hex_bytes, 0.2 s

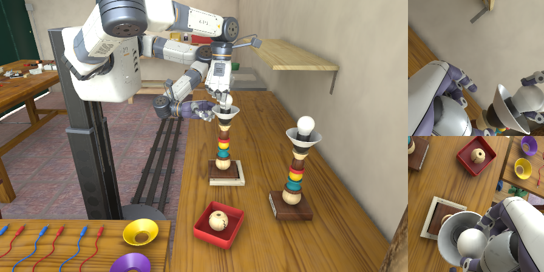R 75 287 846, 14 87 48, -25 50 -83, 24, tips 15 20 124, 15 73 125, 6 45 63, -10 43 55, -22 42 51. L 39 355 902, 60 0 -80, -80 0 -60, 40, tips 15 -9 124, 15 -85 125, 7 -43 74, -10 -40 66, -21 -39 59. Base. Camera 588, 0 45 89, 100 -1 0

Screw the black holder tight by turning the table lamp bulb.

800800800800800800E8F800800800800800800800800800800800800800800800800800800800800800965800800800800800800800800800800800800800800800800800800
